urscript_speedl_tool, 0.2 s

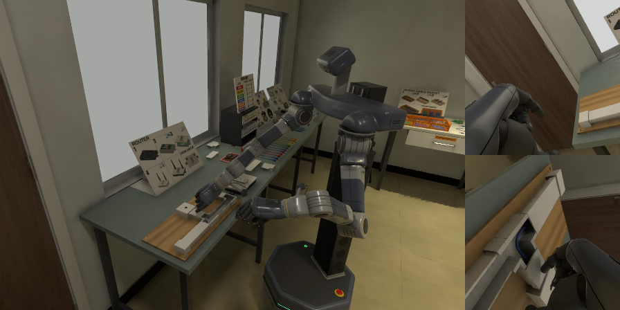R -117 716 1007, -46 80 39, -54 10 -84, 32, tips 15 14 124, 15 79 125, 6 43 73, -10 40 65, -21 39 59. L 61 552 704, -51 84 17, 84 53 -10, 32, tips 15 -14 125, 15 -79 125, 6 -43 74, -10 -40 66, -21 -39 60. Base. Camera 1530, 1 41 91, 100 -3 0

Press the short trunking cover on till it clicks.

speedl(in_tool([0.030, 0.000, 0.039, 0.00, 0.00, 0.00]), a=5) # right
rq_move(170) # right
set_thumb([0.000, 0.000, 0.000]) # right
set_index([0.000, 0.000, 0.000]) # right
set_middle([0.000, 0.000, 0.000]) # right
set_ring([0.000, 0.000, 0.000]) # right
set_little([0.000, 0.000, 0.000]) # right
speedl(in_tool([0.000, 0.001, -0.002, 0.00, 0.00, 0.00]), a=5) # left
rq_move(169) # left
set_thumb([0.000, 0.000, 0.000]) # left
set_index([0.000, 0.000, 0.000]) # left
set_middle([0.000, 0.000, 0.000]) # left
set_ring([0.000, 0.000, 0.000]) # left
set_little([0.000, 0.000, 0.000]) # left
set_base([0.000, 0.000, 0.00])
